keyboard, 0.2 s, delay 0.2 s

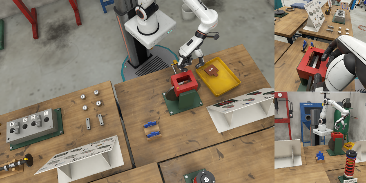R 166 1117 676, 13 87 -47, -97 1 -25, 27, tips 24 33 155, 23 101 156, 9 61 105, -14 57 94, -31 55 85. Camera 1440, -13 89 44, 99 14 0

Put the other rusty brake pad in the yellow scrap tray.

> a10 f1 s7
